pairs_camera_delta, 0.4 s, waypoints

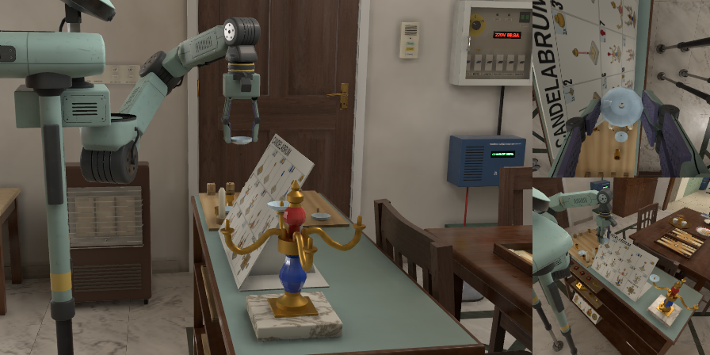R -61 -105 1637, -1 98 21, -98 3 -18, 54. Base. Camera 515, 2 -98 -21

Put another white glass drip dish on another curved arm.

position x=+5 y=+34 z=-162 rotation rx=-0.3 ry=-11.7 rz=-3.0 grip=-8 | base forward=+0 left=+0 turn_left=+0.0
